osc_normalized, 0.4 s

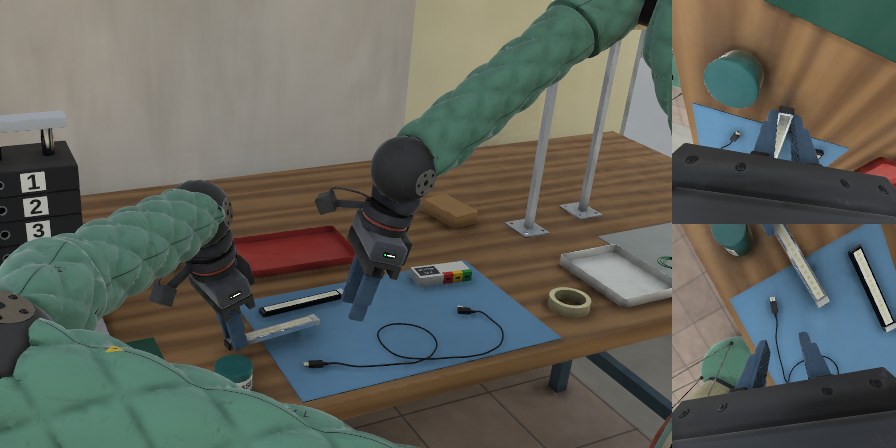R 588 -169 94, 19 18 -96, 67 -74 0, 38. L 725 -74 39, -12 -23 -97, 89 -45 0, 17. Camera 131 731 693, 44 -79 -43, -86 -50 6

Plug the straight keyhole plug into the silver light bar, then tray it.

[0.126, 0.192, -0.151, 0.000, 0.000, 0.000, 0.31, 0.163, -0.254, 0.280, 0.001, -0.003, -0.416, 1.00]
